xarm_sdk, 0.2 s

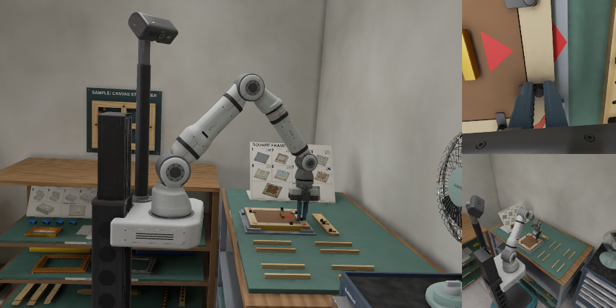R 562 129 60, 0 0 -100, 100 5 0, 10. Base. Camera 217 -1526 567, 3 99 -16, 100 -2 5
arm.set_servo_cartesian([561.5, 129.2, 60.1, -180.0, 0.0, 92.7])
arm.set_gripper_position(79)
base.move(0.0, 0.0, 0.0)

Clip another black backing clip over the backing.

arm.set_servo_cartesian([562.0, 129.1, 57.5, -180.0, 0.0, 92.7])
arm.set_gripper_position(2)
base.move(0.1, 0.0, 0.0)
